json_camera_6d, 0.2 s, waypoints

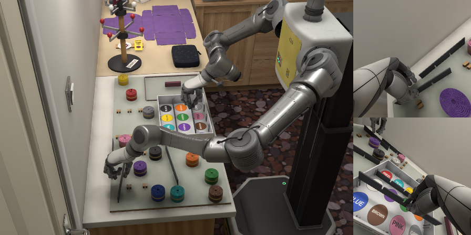R 63 -56 1880, -4 75 65, -100 1 -8, 0, tips 17 41 134, 26 55 136, 7 56 135, -11 47 60. L -211 212 1587, 0 78 62, 100 1 -1, 18, tips 16 -33 134, 25 -68 135, 6 -68 135, -11 -44 72. Base. Camera 1217, 0 -78 -62
{"right": {"position": [0.063, -0.056, 1.880], "rotation": [0.069, 0.656, -0.752, -0.997, 0.013, -0.080], "gripper": 0.000, "thumb": [0.017, 0.041, 0.134], "index": [0.026, 0.055, 0.136], "middle": [0.007, 0.056, 0.135], "ring": [-0.011, 0.047, 0.060]}, "left": {"position": [-0.211, 0.212, 1.587], "rotation": [0.011, -0.622, 0.783, 1.000, 0.008, -0.008], "gripper": 0.018, "thumb": [0.016, -0.033, 0.134], "index": [0.025, -0.068, 0.135], "middle": [0.006, -0.068, 0.135], "ring": [-0.011, -0.044, 0.072]}, "base": [0.000, 0.000, 0.000]}

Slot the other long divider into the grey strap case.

{"right": {"position": [0.063, -0.052, 1.880], "rotation": [0.069, 0.646, -0.760, -0.997, 0.016, -0.077], "gripper": 0.000, "thumb": [0.018, 0.059, 0.127], "index": [0.023, 0.046, 0.132], "middle": [0.006, 0.049, 0.131], "ring": [-0.011, 0.046, 0.061]}, "left": {"position": [-0.211, 0.213, 1.588], "rotation": [0.010, -0.619, 0.785, 1.000, 0.005, -0.009], "gripper": 0.019, "thumb": [0.016, -0.033, 0.134], "index": [0.025, -0.069, 0.135], "middle": [0.006, -0.068, 0.135], "ring": [-0.011, -0.044, 0.072]}, "base": [0.000, 0.000, 0.000]}
